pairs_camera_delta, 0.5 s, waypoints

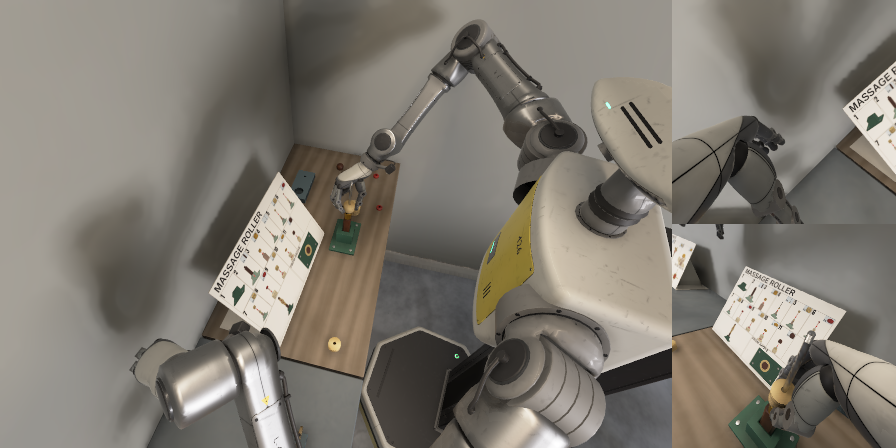R 41 -54 1062, 0 82 57, -99 7 -10, 28, tips 15 28 134, 26 71 136, 7 72 135, -11 46 60. L -267 264 592, -4 60 80, 91 34 -22, 104, tips 9 10 133, 25 -112 135, 7 -113 135, -11 -113 131. Base. Camera 982, 4 -60 -80

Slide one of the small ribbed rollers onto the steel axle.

R: position x=+0 y=+0 z=+0 rotation rx=-0.3 ry=+0.0 rz=-0.1 grip=+4 thumb thumb_x=+0 thumb_y=-1 thumb_z=+0 index index_x=+0 index_y=+2 index_z=+0 middle middle_x=+0 middle_y=+2 middle_z=+0 ring ring_x=+0 ring_y=-1 ring_z=+0 | L: position x=+0 y=+0 z=+0 rotation rx=-0.1 ry=-0.1 rz=+0.1 | base forward=+0 left=+0 turn_left=+0.0
